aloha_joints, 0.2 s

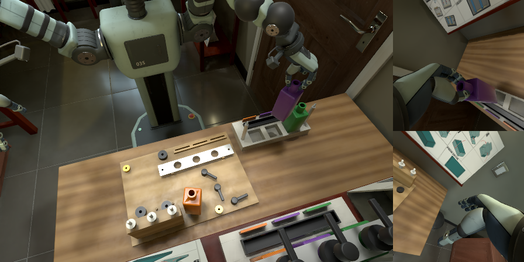R joints 170 36 40 89 77 -27 -37, 475 -330 1138, 1 1 -100, 96 -29 0, 81, tips 13 -10 103, 18 89 104, 3 90 105, -11 90 102. L joints 166 2 -6 96 41 -39 21, 492 381 1063, 0 0 -100, -46 -89 0, 18, tips 13 -22 104, 21 -52 106, 6 -52 105, -9 -36 47. Torso joints 598. Base. Camera 852 -3 1536, -52 12 -84, 28 96 -3
[2.896, 0.039, -0.096, 1.676, 0.719, -0.673, 0.372, 0.22, 0.013, -0.022, 0.104, 0.021, -0.052, 0.106, 0.006, -0.052, 0.105, -0.009, -0.036, 0.047, 2.963, 0.633, 0.693, 1.546, 1.350, -0.470, -0.646, 1.00, 0.013, -0.010, 0.103, 0.018, 0.089, 0.104, 0.003, 0.090, 0.105, -0.011, 0.090, 0.102, 0.598, 0.000, 0.000, 0.000]

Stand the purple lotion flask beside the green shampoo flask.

[2.958, 0.034, -0.204, 1.767, 0.451, -0.593, 0.279, 0.03, 0.015, -0.037, 0.100, 0.019, -0.042, 0.103, 0.005, -0.047, 0.103, -0.009, -0.036, 0.047, 2.961, 0.634, 0.692, 1.543, 1.349, -0.469, -0.648, 1.00, 0.013, -0.010, 0.103, 0.018, 0.089, 0.104, 0.003, 0.090, 0.105, -0.011, 0.090, 0.102, 0.597, 0.000, 0.000, 0.000]
